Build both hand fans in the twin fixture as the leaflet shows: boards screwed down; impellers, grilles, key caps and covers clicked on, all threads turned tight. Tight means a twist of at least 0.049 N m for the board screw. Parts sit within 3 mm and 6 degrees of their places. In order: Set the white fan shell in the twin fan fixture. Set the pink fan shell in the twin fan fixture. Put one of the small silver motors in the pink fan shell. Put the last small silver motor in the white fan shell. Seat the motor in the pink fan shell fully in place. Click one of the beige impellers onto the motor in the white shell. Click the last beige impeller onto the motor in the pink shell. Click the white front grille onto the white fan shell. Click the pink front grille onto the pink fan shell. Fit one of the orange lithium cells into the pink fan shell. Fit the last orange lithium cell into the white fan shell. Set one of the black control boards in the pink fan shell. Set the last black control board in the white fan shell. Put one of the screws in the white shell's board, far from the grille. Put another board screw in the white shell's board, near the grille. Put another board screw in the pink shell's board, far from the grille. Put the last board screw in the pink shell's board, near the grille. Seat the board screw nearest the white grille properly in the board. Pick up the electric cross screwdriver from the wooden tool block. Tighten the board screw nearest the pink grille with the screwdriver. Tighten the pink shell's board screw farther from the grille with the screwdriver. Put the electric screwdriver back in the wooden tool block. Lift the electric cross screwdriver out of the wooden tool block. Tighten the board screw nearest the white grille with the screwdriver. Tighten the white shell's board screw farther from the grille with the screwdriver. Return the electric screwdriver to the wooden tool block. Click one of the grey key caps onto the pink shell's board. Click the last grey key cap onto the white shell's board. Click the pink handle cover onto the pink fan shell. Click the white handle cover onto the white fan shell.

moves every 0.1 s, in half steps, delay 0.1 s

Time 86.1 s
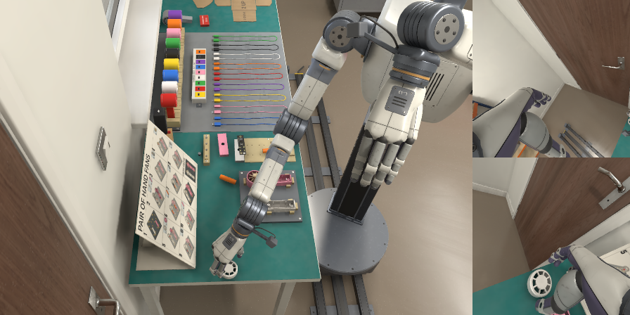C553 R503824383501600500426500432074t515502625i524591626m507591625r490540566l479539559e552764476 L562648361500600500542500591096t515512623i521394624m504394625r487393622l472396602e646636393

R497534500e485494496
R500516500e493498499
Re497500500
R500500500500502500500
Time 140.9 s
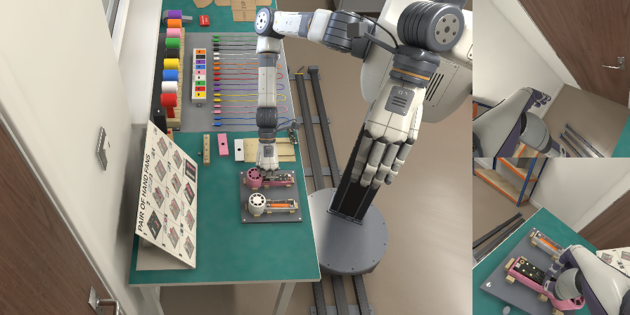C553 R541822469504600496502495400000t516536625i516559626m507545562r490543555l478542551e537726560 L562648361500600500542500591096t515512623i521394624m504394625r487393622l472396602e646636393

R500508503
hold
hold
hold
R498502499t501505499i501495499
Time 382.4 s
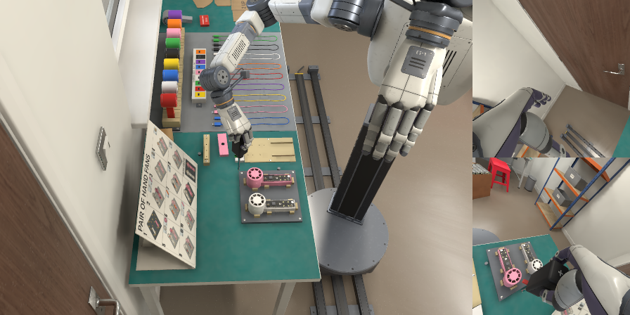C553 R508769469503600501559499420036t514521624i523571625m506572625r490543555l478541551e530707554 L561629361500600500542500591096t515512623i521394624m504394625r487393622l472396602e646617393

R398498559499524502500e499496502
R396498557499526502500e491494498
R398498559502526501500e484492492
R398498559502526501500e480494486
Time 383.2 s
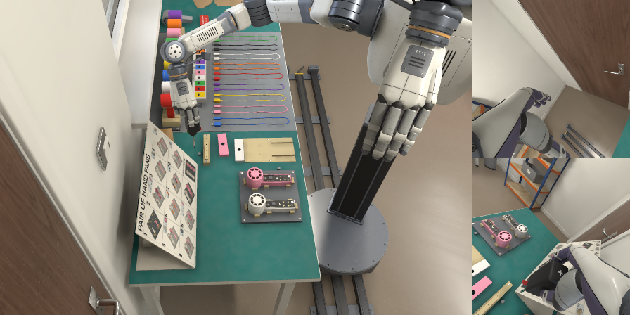C553 R467769492503600499528499404036t513521624i524570626m507572625r490543555l478541551e526705551 L561629362500600500542500591096t515512623i521394624m504394625r487393622l472396602e646617393

R399498557502524501500e453484454
R402498554502524501500e446482443
R423502543502520501500t505535488e453484444
R446506531502514501500e464490450
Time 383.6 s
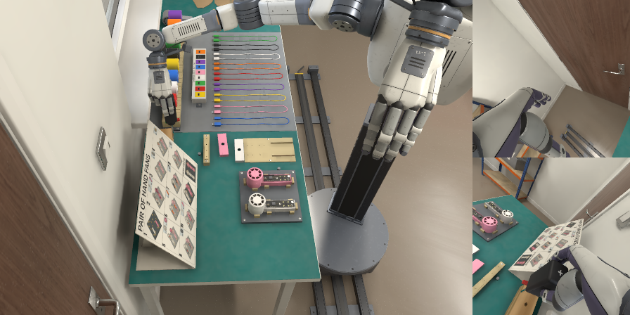C553 R447769504503600499511499401036t514521624i524571626m507572625r490543555l478541551e517702542 L561629361500600500542500591096t515512623i521394624m504394625r487393622l472396602e646617393

R475506515e480496468
Re490498487
hold
hold
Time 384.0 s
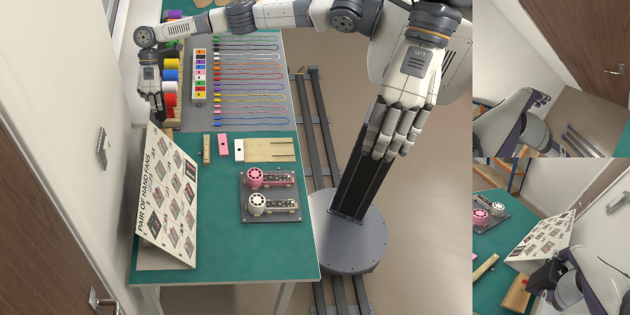C553 R440771508503600499505499400036t515521624i525571626m507572625r490543555l478541551e511701535 L561629361500600500542500591096t515512623i521394624m504394625r487393622l472396602e646617393

hold
R500500500
R497504497499500502500
R495506496497498500500
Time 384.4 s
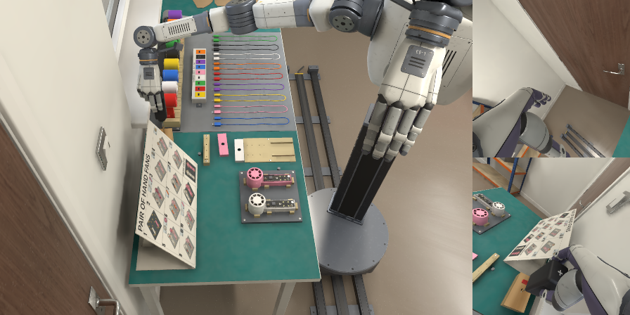C553 R440771508502600499505499400036t515521624i525571626m507572625r490543555l478541551e511701535 L561629362500600500542500591096t515512623i521394624m504394625r487393622l472396602e646617393

R495508496
R495508496
R497508495497500500500
R498508496t505535488i497483495
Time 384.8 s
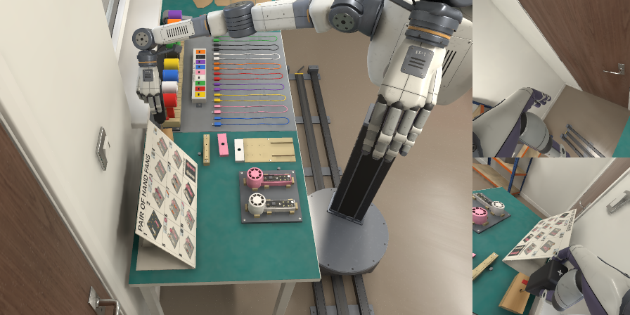C553 R439773507502600498506498400036t515521624i525571626m507572625r490543555l478541551e510702531 L561629361500600500542500591096t515512623i521394624m504394625r487393622l472396602e646617393

R500510500
R502508501
R500504500
hold
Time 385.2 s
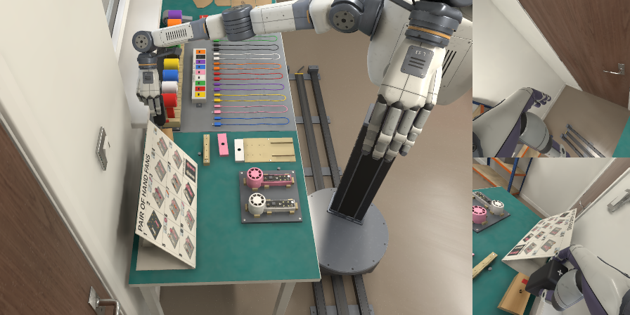C553 R439775507502600497506497400036t516520624i523571626m507572625r490543555l478541551e509703528 L561629361500600500542500591096t515512623i521394624m504394625r487393622l472396602e646617393

hold
hold
R501500498 L503502500
R500510500e500510500 L503512500e500512500
R502528501e500528500 L501530498e500530500
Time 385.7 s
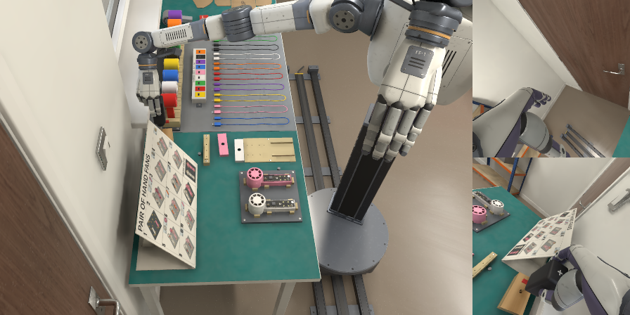C553 R439775507502600497506497400036t516520624i523571626m506572625r490543555l478541551e509703527 L561629361500600500542500591096t515512623i521394624m504394625r487393622l472396602e646617393

R500544500e497542495 L500546500e501544498
R502560501e496548486 L498554499e504548495
R505578504t503535488i499482495e497554485 L493554499e504548495
R497570500e499550492 L484548500e501544498
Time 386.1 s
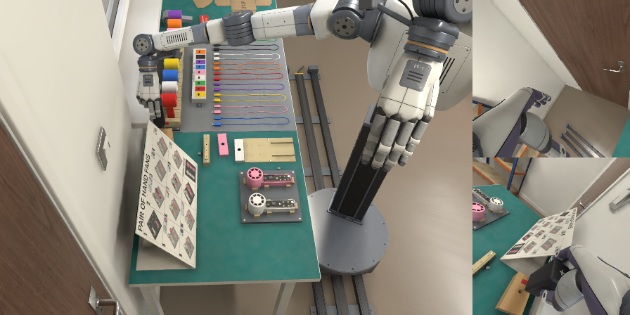C553 R439780507501600497506497400036t515520624i523571625m507572625r490543555l478541551e508709526 L563636361500600500541500591096t515512623i521394624m504394625r487393622l472396602e647625393

R494534501e502538510 L490532502e495538506
R502508501e505526517 L506512502e494524511
L514500501
hold
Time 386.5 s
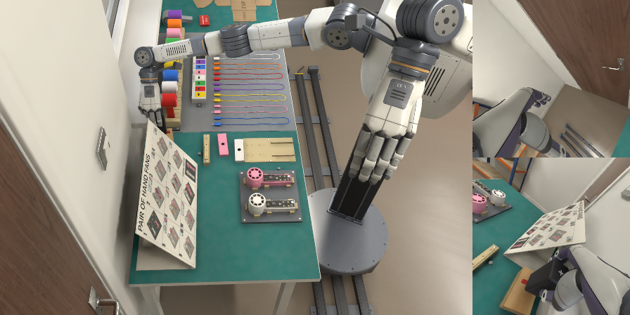C553 R438790506502600497506497400036t515520624i524571625m507572625r490543555l478541551e508717527 L561644361500600500542500591096t515512623i521394624m504394625r487393622l472396602e646632393

hold
hold
hold
hold
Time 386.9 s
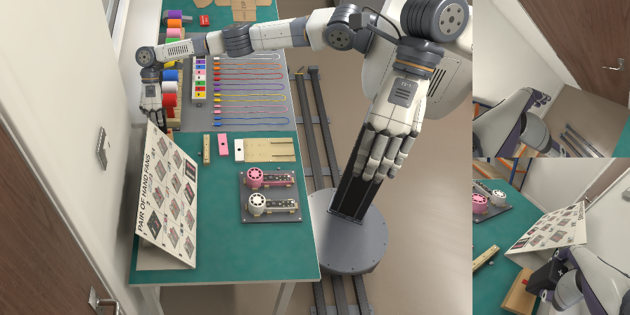C553 R439790506502600497506497400036t515520624i524571625m507572625r490543555l478541551e509718527 L561644361500600500542500591096t515512623i521394624m504394625r487393622l472396602e646632393

R504500501
hold
hold
hold
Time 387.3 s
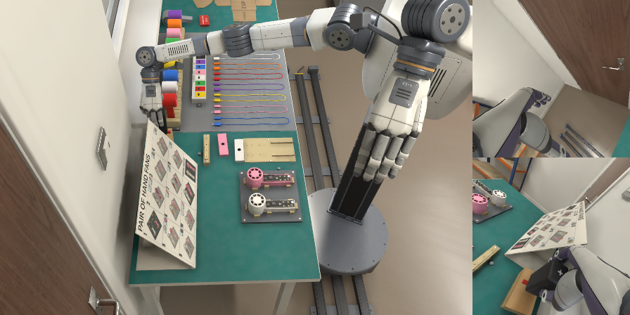C553 R439790507502600497506497400036t515520624i524571625m507572625r490543555l478541551e509718527 L562644362500600500542500591096t515512623i521394624m504394625r487393622l472396602e646632393

R500502500t501518496i499491498m500491498
Rt500499500i500499500m500499500
Rt500498500i500502500m500502500
Rt500497500i500504500m500504500
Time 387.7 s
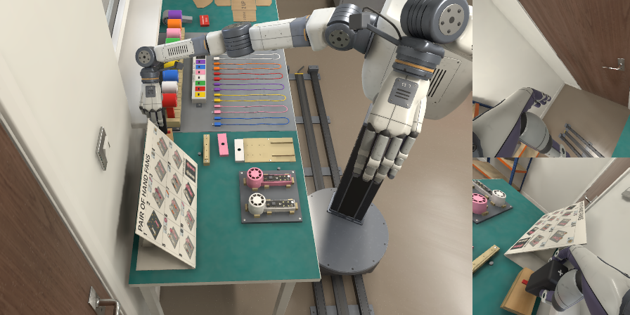C553 R439790506502600497506497400038t515519624i524571625m507572625r490543555l478541551e509718527 L562644361500600500542500591096t515512623i521394624m504394625r487393622l472396602e646632393

Rt500491500i500511500m500511500r500499502l500499501
Rt500488500i500513500m499513500r500498506l501498505
Rt500492500i500509500m499508500r500499504
Rt500498500r500498504
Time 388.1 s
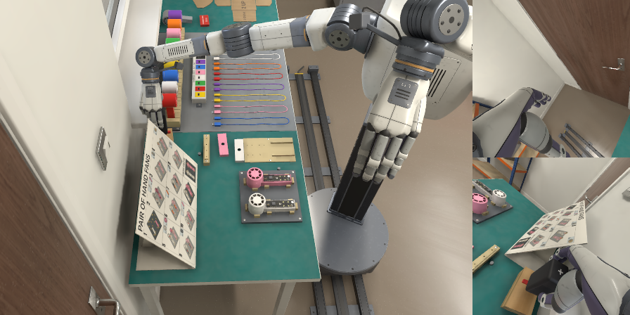C553 R439791507502600497506497400056t515511624i524581626m507582626r490542558l478540552e509718527 L561644362500600500542500591096t515512623i521394624m504394625r487393622l472396602e646632393

Rm500499500r500499505l500500502
hold
R500492500r500500504l500500502
R500476500
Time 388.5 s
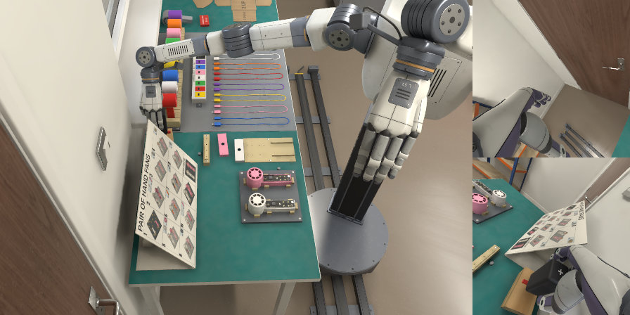C553 R439790507502600497506497400061t514509624i524584625m506585625r490540564l478539556e509718527 L562644361500600500542500591096t515512623i521394624m504394625r487393622l472396602e646632393

R499454502l501500502
R499432502
R500428500l501500502
R501442498
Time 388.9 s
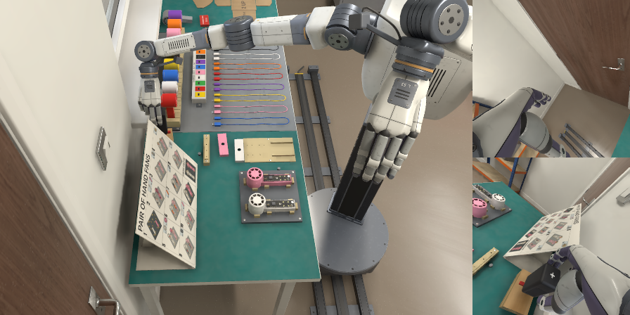C553 R439782507502600497506497400061t514509624i524584625m506585625r490540566l479539558e510715534 L561644361500600500542500591096t515512623i521394624m504394625r487393622l472396602e646632393

R501466498l500500501
hold
hold
R500500500
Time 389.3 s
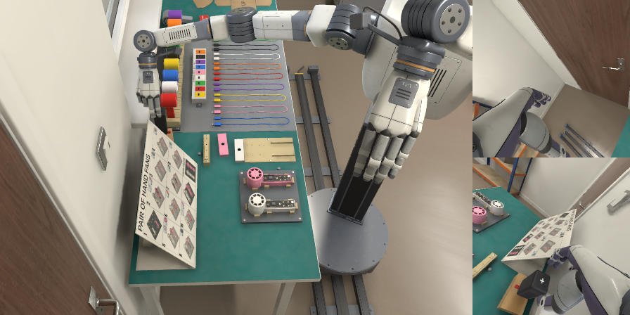C553 R439774506502600497506497400061t514509624i524584625m506585625r490540566l479539560e512712538 L562644361500600500542500591096t515512623i521394624m504394625r487393622l472396602e646632393

hold
hold
R510502490
R522502479e515504525
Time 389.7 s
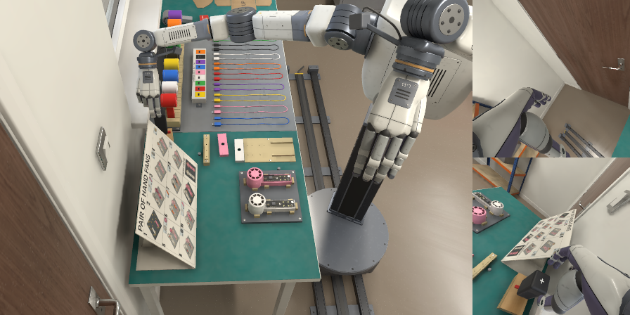C553 R439774506502600497506497400061t514509624i524584625m506585625r490540566l479539560e512712538 L562644362500600500542500591096t515512623i521394624m504394625r487393622l472396602e646632393

R527500476
R526498477
R517500485
hold
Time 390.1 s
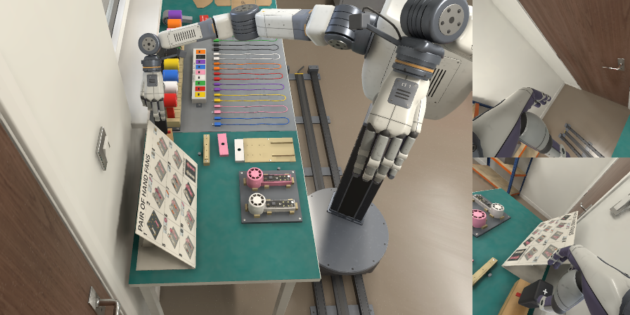C553 R444774502502600497506497400061t514509624i524584625m506585625r490540566l479539560e515713543 L562644361500600500542500591096t515512623i521394624m504394625r487393622l472396602e646632393

hold
hold
hold
Ri499501500m500499500
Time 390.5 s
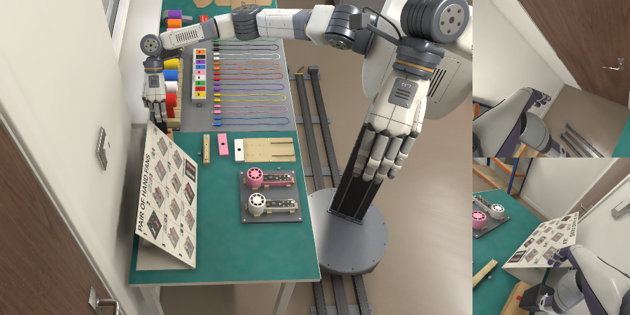C553 R444774501502600497506497400061t514509624i524584625m506585625r490540566l479539560e516713544 L561644361500600500542500591096t515512623i521394624m504394625r487393622l472396602e646632393

Rt501495501i498506501m499488496
Rt501488501i495514501m499470481
Rt501482499i494518498m499464463
Rt500484498i493514497m500473460
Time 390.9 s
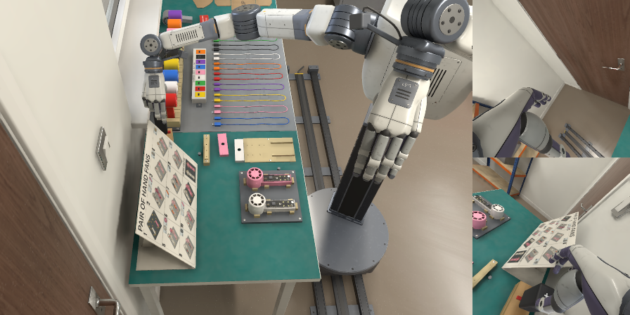C553 R444774501502600497506497400064t515501625i521595627m505563614r490540566l479539560e516713544 L562644362500600500542500591096t515512623i521394624m504394625r487393622l472396602e646632393

Rm501488471
Rm501496485
Rm501499492
hold
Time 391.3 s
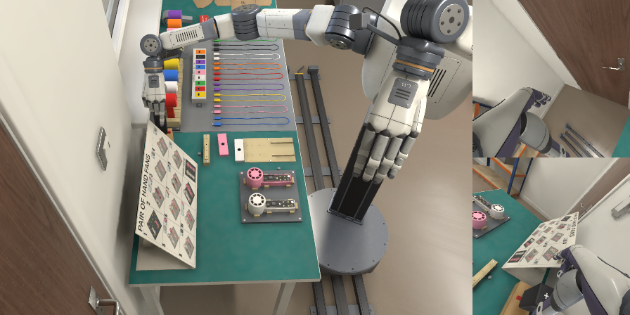C553 R444774501502600497506497400072t515488623i515605624m506544577r490540566l479539560e516713544 L562644361500600500542500591096t515512623i521394624m504394625r487393622l472396602e646632393

R511498499t500511501i500489501
R530494498500502500500
R552492499500504500500t500515501i500487501
R571490501500506500500t500512500i500487500
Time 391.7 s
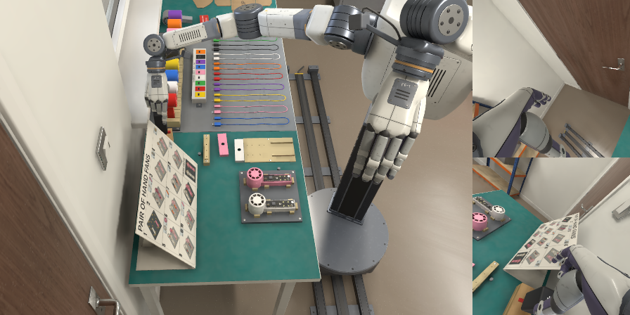C553 R448773501502600497505497400057t515498624i515595625m506544574r490540566l479539560e518714546 L561644361500600500542500591096t515512623i521394624m504394625r487393622l472396602e646632393

R581498502503506500500t500513500i500487500
R578516502503508500500t500513500i500488500e566516552
R562540499500508500500t500512500i500488500e553520533
R540566499500506500500t500510500i500488500e537524515
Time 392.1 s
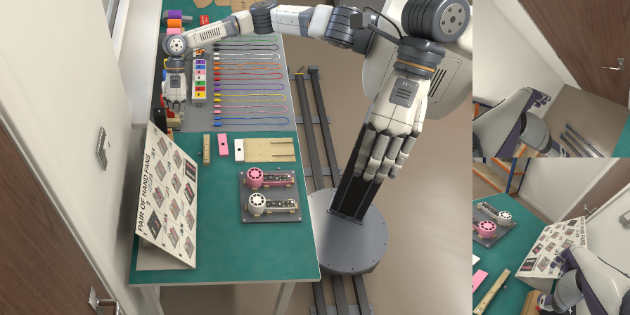C553 R463775502501600499500499400034t515513624i515580625m506544574r490540566l479539560e531718557 L562644362500600500542500591096t515512623i521394624m504394625r487393622l472396602e646632393

R521580499500506500500t500509500i500488500
R514586499501506498500t500509500i500495500
R516586500500508500500t500508500i500495500
R516586500502506501500t501510498i502488497m500500499r500500499l500500499
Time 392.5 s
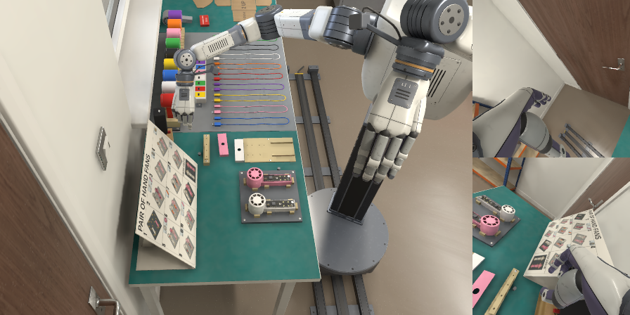C553 R468790501502600499496499400017t515524625i515568625m506543574r490540566l479539560e537724558 L561644361500600500542500591096t515512623i521394624m504394625r487393622l472396602e646632393

R516584500502506501500t500502500i500498500m499500500r500500501l501500500
R513582500502506501500t501512497i502488497m500500499r500500499l500500499
R514584501502508501500t500497500i499504501m500500501r500500501l500500501
R516584500502506501500t500497501i499504501e512534476
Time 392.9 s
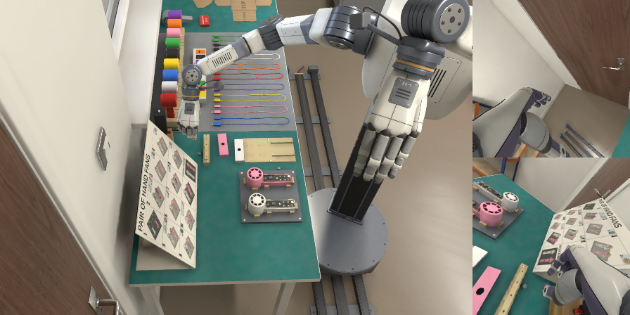C553 R471807501501600500491500400003t516533623i517559624m506543574r490540566l479539559e540731555 L562644362500600500542500591096t515512623i521394624m504394625r487393622l472396602e646632393

R516576500502506501500t499494502e509530476
R510560500e506526479
R507542501500504500500e507520485
R503520500
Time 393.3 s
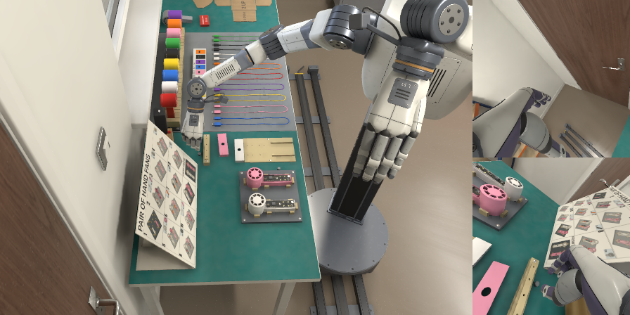C553 R473821502500600500488500401011t515528625i515565625m506544575r490540566l478539560e542738550 L562644361500600500542500591096t515512623i521394624m504394625r487393622l472396602e646632393

hold
hold
hold
R499512502
R500526503500500503500
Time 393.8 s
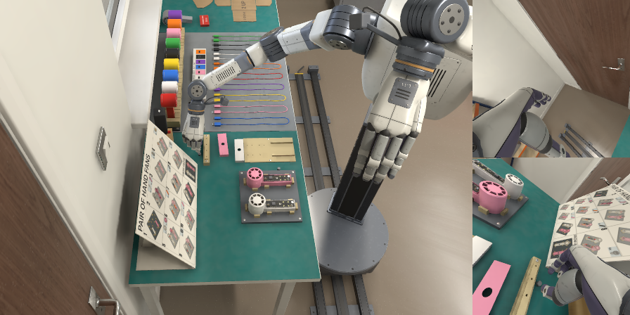C553 R474823501501600500487500401011t515528625i515565625m506544575r490540566l478539560e542739549 L562644362500600500542500591096t515512623i521394624m504394625r487393622l472396602e646632393

R502538501
R500542500
R497536500
R500526500
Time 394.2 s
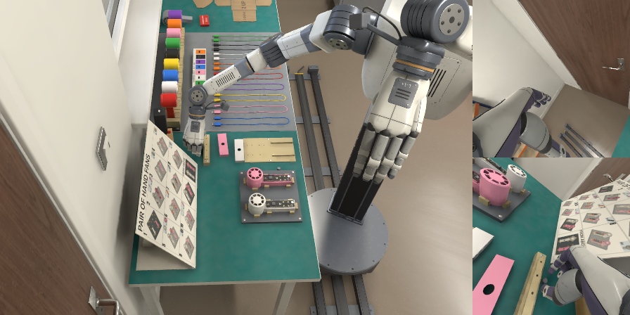C553 R474830502500600500487500401011t515528625i515565625m506544575r490540566l478539560e542742545 L562644362500600500542500591096t515512623i521394624m504394625r487393622l472396602e646632393

R500512500
hold
hold
Rt500507500i500495500
R500500500
